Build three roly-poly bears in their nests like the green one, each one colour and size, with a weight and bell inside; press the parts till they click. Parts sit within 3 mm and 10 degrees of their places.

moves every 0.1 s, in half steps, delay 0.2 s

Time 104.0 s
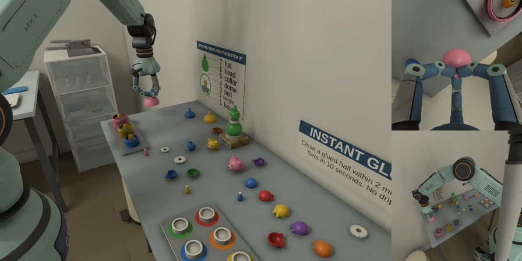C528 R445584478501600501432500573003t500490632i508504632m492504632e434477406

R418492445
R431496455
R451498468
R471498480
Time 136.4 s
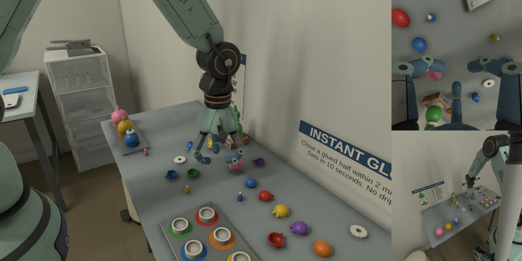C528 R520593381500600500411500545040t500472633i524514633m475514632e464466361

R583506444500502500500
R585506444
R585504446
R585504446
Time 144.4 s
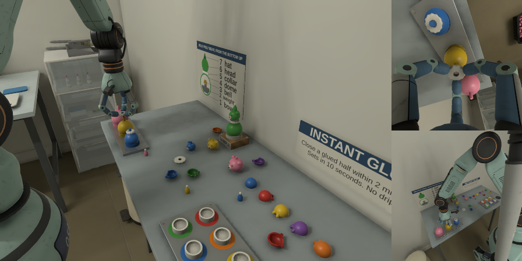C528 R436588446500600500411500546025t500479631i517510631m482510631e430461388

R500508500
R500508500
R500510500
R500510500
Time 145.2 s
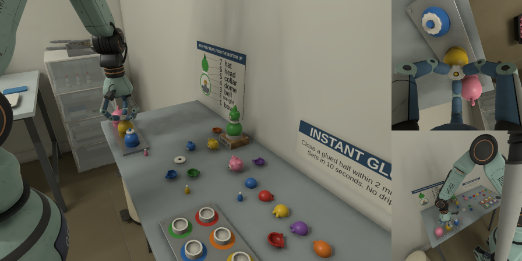C528 R436592446500600500411500546025t500479631i517510631m482510631e431463390

R500506500
R500504500
R500504500
hold
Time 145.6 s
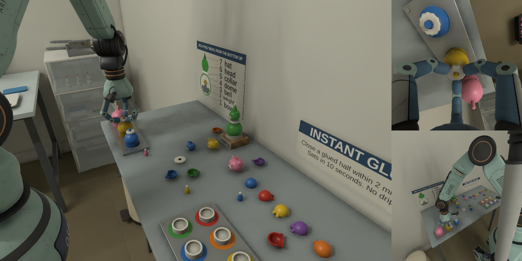C528 R436593446500600500411500546025t500479631i517510631m482510631e431463391

hold
R500500500
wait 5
R500500500t500502499i498498499m503499499
R500498500t500501500i499500500m501500500
Rt500498500i501501500m498501500
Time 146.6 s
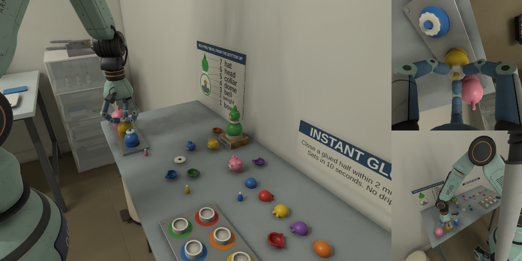C528 R436593446500600500411500546025t500478631i517510631m482511631e431463391

R500498500t500496500i503502500m497501500
hold
R500496500
R500492500i502501501m499501501
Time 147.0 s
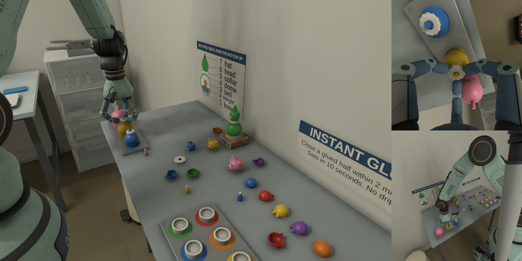C528 R436593446500600500411500546031t500475631i519512631m480512631e431463391

R500486500t500495501i506503501m495503501
R500482500i506503501m494503501
R500482500t500496501
R507484493500498500500
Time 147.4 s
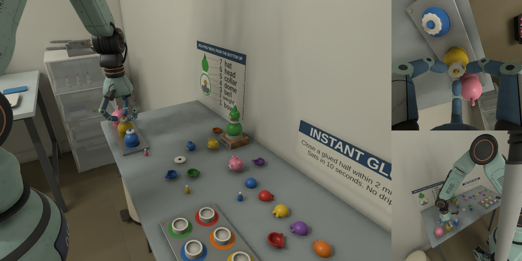C528 R436590446500600500411500546042t500470632i525515632m475514632e430462389

R520488485
R536494471i501500500
R551498459500498500500
R566500449500496500500
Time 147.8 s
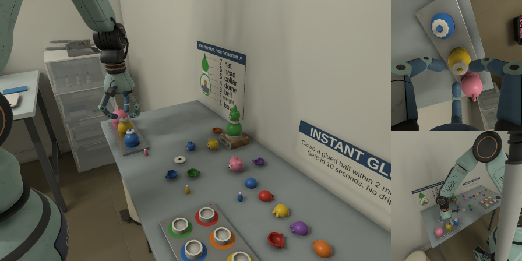C528 R440588442500600500411500545045t500469633i526515632m474515632e431460385

R575500443500496500500
R576504439498496498500
R576510439498496498500
R577516441500496498500
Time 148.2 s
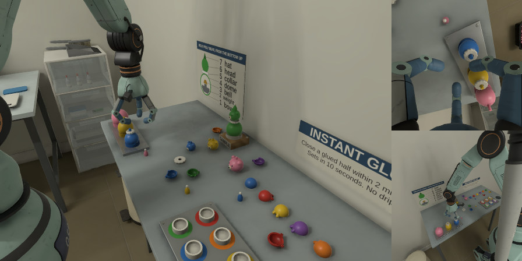C528 R458588428500600500409500542045t500469633i527515633m473515632e437458378

R576524439500496500500
R576536439498496500500
R575544441500496498500
R564548451500496498500
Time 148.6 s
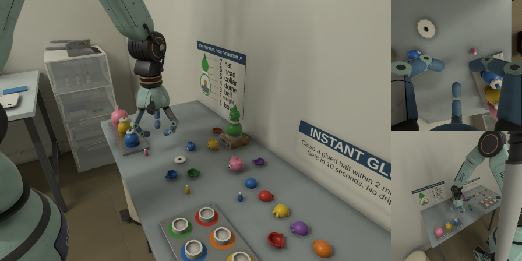C528 R475595415499600500408499539045t500469633i527515633m473515632e445460375

R551546461
R533536475
R516524486
R505512493
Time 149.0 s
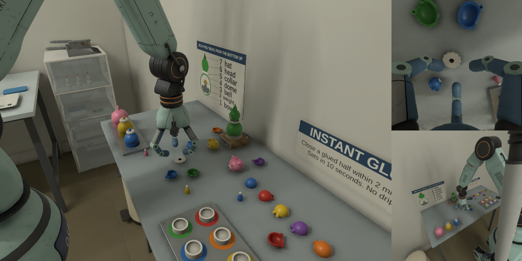C528 R485604408500600500407500538045t500469633i527515633m473515632e454465376

hold
hold
R502504500
R506508497
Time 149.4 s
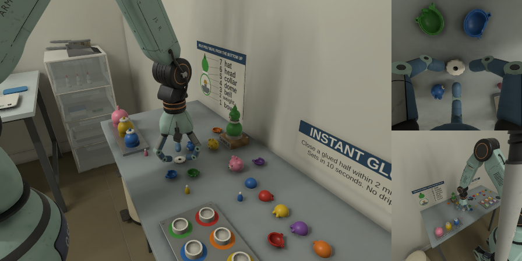C528 R486605407500600500407500538045t500469633i527515633m473515632e455466376

R504512497
R502516500t500503500i498499500m502499500
R500516500t500501500i497498499m503499499
R500512500t500502500i498499500m502499500
